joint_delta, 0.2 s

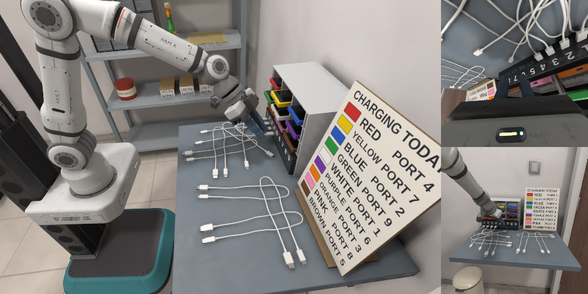R joints -6 15 107 -42 28 67, 663 -8 84, 59 -25 -76, 47 88 7, 24. Torso joints 321. Camera 559 -555 508, -3 75 -66, 100 0 -5

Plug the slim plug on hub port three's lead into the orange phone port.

R505542492421498618500
